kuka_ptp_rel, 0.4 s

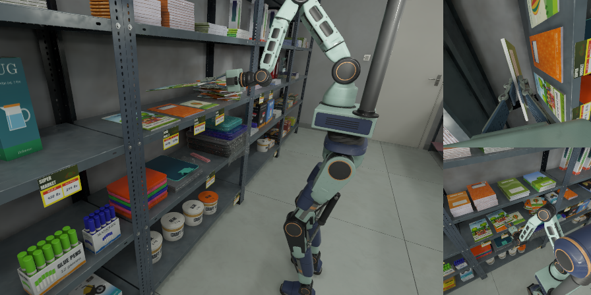R joints -6 36 23 133 22 -72 73, 606 189 1106, 98 11 -17, -17 -1 -99, 7. Torso joints 429. Base. Camera -39 1193 1263, 44 -82 -38, -87 -49 5

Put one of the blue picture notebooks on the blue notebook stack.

PTP_REL {A1 -12.00, A2 10.17, A3 2.96, A4 -10.58, A5 10.83, A6 -9.93, A7 -5.58}
GRIP(0.0)
